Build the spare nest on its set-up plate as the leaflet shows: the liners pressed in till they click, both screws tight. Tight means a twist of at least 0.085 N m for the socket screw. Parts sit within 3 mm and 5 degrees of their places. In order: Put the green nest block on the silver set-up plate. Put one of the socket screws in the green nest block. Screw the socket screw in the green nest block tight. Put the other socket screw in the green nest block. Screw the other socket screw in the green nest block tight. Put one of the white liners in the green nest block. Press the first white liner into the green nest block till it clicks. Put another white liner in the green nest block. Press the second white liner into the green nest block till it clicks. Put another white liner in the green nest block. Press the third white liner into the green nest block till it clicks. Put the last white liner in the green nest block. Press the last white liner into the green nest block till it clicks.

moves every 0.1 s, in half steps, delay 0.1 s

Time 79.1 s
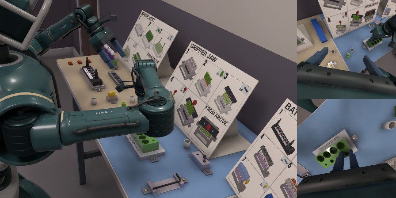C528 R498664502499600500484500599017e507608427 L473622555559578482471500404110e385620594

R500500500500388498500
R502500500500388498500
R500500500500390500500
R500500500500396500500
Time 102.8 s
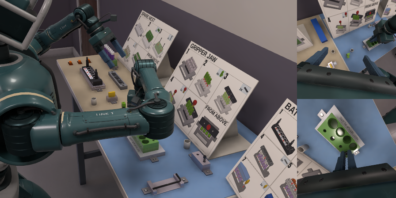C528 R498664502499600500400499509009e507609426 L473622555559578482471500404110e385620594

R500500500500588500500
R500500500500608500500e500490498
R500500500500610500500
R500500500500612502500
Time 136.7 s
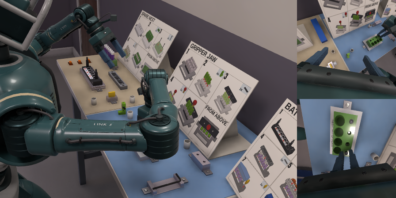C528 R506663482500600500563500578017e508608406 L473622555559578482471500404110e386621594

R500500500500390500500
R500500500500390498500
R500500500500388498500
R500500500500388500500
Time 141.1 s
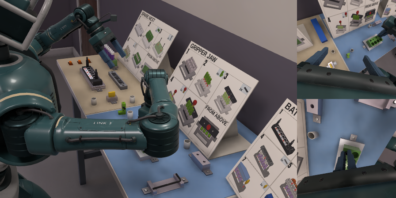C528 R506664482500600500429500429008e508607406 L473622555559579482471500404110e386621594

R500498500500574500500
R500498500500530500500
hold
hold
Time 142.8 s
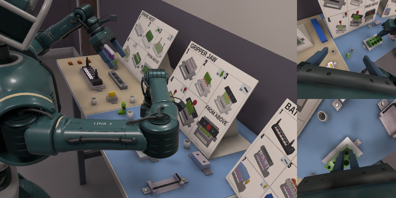C528 R507664482500600500499500400017e508607406 L473622555559578482471500404110e386621594

R498500500500388500500
R500500500500388500500
R500500500500390498500
R500500500500388498500
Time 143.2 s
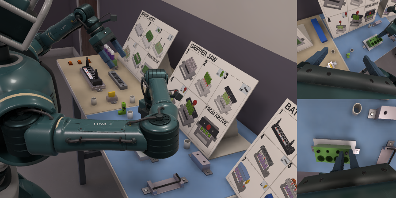C528 R506663482499600500572500431017e508608406 L473622555559578482471500404110e386621594

R500500500500386500500
R500500500500388500500e500494498
R500500500500390500500
R500500500500390500500
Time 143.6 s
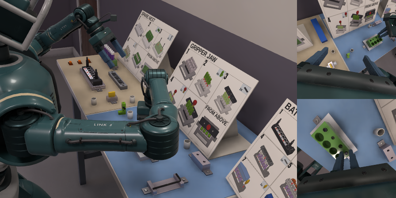C528 R507663482500600500600500507017e508608406 L473622555559578482471500404110e386621594

R500500500500388500500
R500500500500388498500
R500500500500388498500
R500500500500390500500
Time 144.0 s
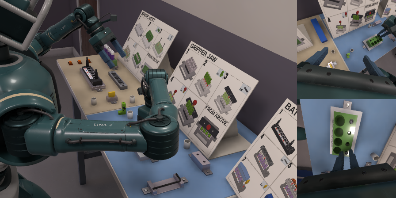C528 R507663482500600500563500578017e508609406 L473622555559578482471500404110e386621594

R500500500500390500500
R500500498500390500500
R500500498498390498500
R500500500498388498500e500494500
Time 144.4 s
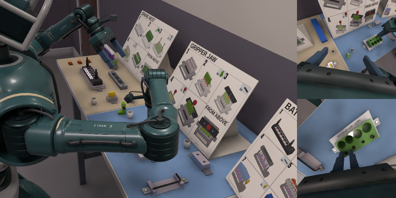C528 R506663482500600501487499599017e508610406 L473622555559578482471500404110e386621594

R500500502500388500500
R500500500500390500500
R500500500500388500500
R500500500500404500500
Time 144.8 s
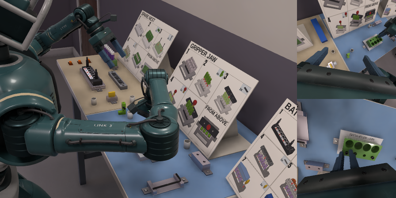C528 R506663482500600500419500558017e508610406 L473622555559578482471500404110e386621594

R500500500500446500500
hold
hold
R500500500500500498483
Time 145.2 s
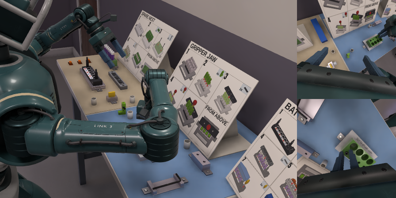C528 R506663482499600500401499517017e508610406 L473622555559578482471500404110e386621594

hold
R500500500500500500500
hold
R500500500500518500500
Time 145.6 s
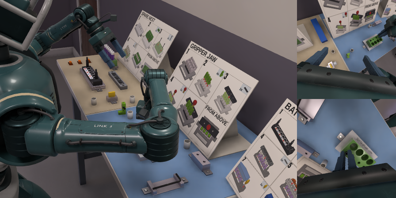C528 R506663482500600500401500517009e508610406 L473622555559578482471500404110e386621594

R500500500500560500500
R500500500500594500500
R500500500500610502500e500492498
R502500500500612502500
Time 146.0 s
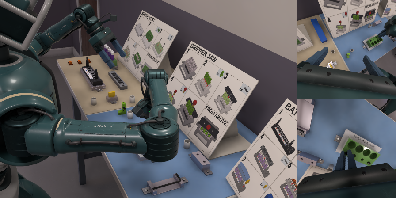C528 R506663482500600500415500553009e508610406 L473622555559578482471500404110e386621594

R502500500500612500500
R502500500500612500500
R502500500500614500500
R502500500500614500500
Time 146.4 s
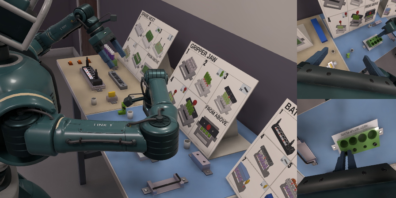C528 R506663482500600500480500598009e508609406 L473622555559578482471500404110e386621594

R502500500500612500500
R502500500500612500500
R502500500500612500500
R502500500500610500500e500492498
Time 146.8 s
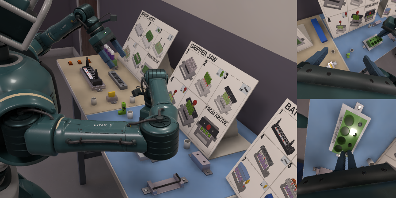C528 R506664482499600500559501580009e508609406 L473622555559578482471500404110e386621594

R502500500500612500500
R502500498500612500500
R502500498500612500500
R502498500500610500500
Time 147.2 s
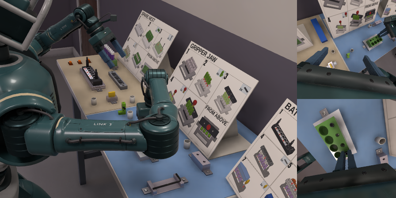C528 R506664482499600500599501511009e508608406 L473622555559578482471500404110e386621594

R502498500500612500500
R502498500500614500500
R500498500500612500500
R500498500500612500500e500492498
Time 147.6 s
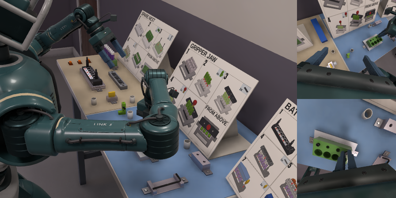C528 R506664482500600500576500435009e508609406 L473622555559578482471500404110e386621594

R500498500500612500500
R500498500500610500500
R500498500500612500500
R500498500500612500500
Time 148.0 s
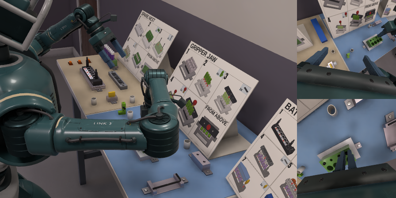C528 R506664482500600500504500400009e508608406 L473622555559578482471500404110e386621594

R500498500500612500500
R500498500502612502500e499492496
R500498500502610502500
R500500500500594500500
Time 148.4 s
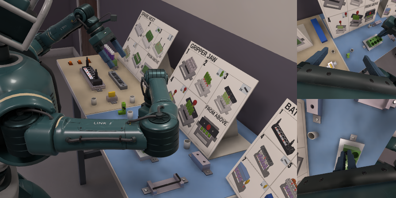C528 R506664482500600500429500429008e508607406 L473622555559578482471500404110e386621594

R500500500500496500500
hold
hold
hold
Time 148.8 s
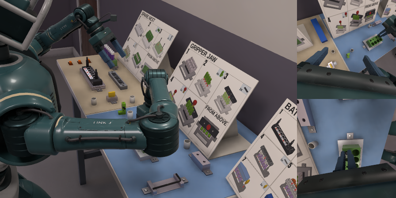C528 R506664482499600500418500443008e508607406 L473622555559578482471500404110e386621594

hold
R500500500500500500516
hold
hold
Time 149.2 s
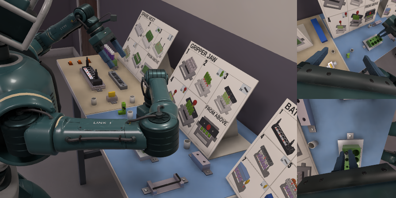C528 R506663482499600500418500443018e508607406 L473622555559578482471500404110e386621594

hold
hold
R506486501504488497500
R514468501507472493500
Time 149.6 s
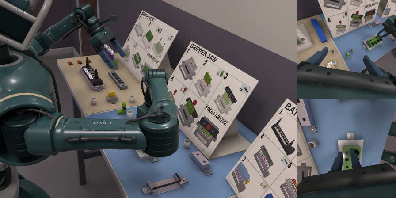C528 R506663482500600501418500442024e508607406 L473622555559578482471500404110e386621594

R527464505514448485500
R538476509518426478522
R546488508517414472500
R549492509516408466500
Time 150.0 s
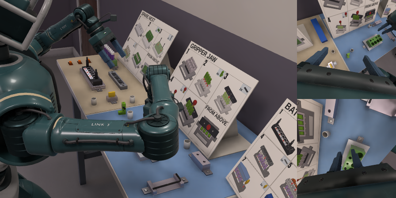C528 R513657483509599513450516415034e507605401 L473622555559578482471500404110e386621594

R549492509513408463500e492502459
R546494508513412459500
R546494508510414453500
R546496508507416450500
